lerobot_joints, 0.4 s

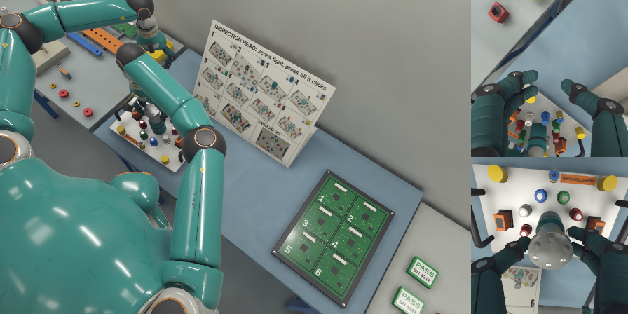R joints 102 -8 -67 53 84 -93 -19, 372 230 113, -1 0 -100, -17 99 0, 49, tips 0 -34 146, 12 33 147, -12 32 146. L joints 84 69 -76 80 -84 83 -17, 527 353 104, 1 0 -100, 70 -71 1, 30, tips 0 24 145, 12 -23 146, -12 -23 146. Torso joints 486. Base. Camera 99 -273 897, 36 24 -90, 60 -80 2
{"right_j1.pos": 102.2, "right_j2.pos": -8.3, "right_j3.pos": -67.0, "right_j4.pos": 53.0, "right_j5.pos": 84.4, "right_j6.pos": -92.7, "right_j7.pos": -19.2, "right_grip.pos": 39, "right_thumb_x.pos": 0.0, "right_thumb_y.pos": -33.7, "right_thumb_z.pos": 145.5, "right_index_x.pos": 11.5, "right_index_y.pos": 32.8, "right_index_z.pos": 146.9, "right_middle_x.pos": -11.5, "right_middle_y.pos": 32.0, "right_middle_z.pos": 146.3, "left_j1.pos": 83.5, "left_j2.pos": 69.3, "left_j3.pos": -76.4, "left_j4.pos": 80.1, "left_j5.pos": -83.6, "left_j6.pos": 82.7, "left_j7.pos": -17.1, "left_grip.pos": 24, "left_thumb_x.pos": 0.0, "left_thumb_y.pos": 24.1, "left_thumb_z.pos": 145.0, "left_index_x.pos": 11.5, "left_index_y.pos": -22.8, "left_index_z.pos": 146.3, "left_middle_x.pos": -11.5, "left_middle_y.pos": -23.0, "left_middle_z.pos": 146.2, "t1.pos": 485.8, "forward.pos": 0.0, "left.pos": 0.0, "turn_left.pos": 0.0}

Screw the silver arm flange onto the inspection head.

{"right_j1.pos": 103.3, "right_j2.pos": -8.4, "right_j3.pos": -67.9, "right_j4.pos": 52.3, "right_j5.pos": 85.6, "right_j6.pos": -92.1, "right_j7.pos": -73.3, "right_grip.pos": 39, "right_thumb_x.pos": 0.0, "right_thumb_y.pos": -33.6, "right_thumb_z.pos": 145.6, "right_index_x.pos": 11.5, "right_index_y.pos": 32.7, "right_index_z.pos": 147.0, "right_middle_x.pos": -11.5, "right_middle_y.pos": 32.1, "right_middle_z.pos": 146.2, "left_j1.pos": 83.7, "left_j2.pos": 69.4, "left_j3.pos": -76.4, "left_j4.pos": 80.4, "left_j5.pos": -83.7, "left_j6.pos": 82.8, "left_j7.pos": -17.0, "left_grip.pos": 24, "left_thumb_x.pos": 0.0, "left_thumb_y.pos": 23.4, "left_thumb_z.pos": 145.0, "left_index_x.pos": 11.5, "left_index_y.pos": -22.5, "left_index_z.pos": 146.2, "left_middle_x.pos": -11.5, "left_middle_y.pos": -22.3, "left_middle_z.pos": 146.1, "t1.pos": 485.0, "forward.pos": -0.1, "left.pos": 0.0, "turn_left.pos": 0.0}
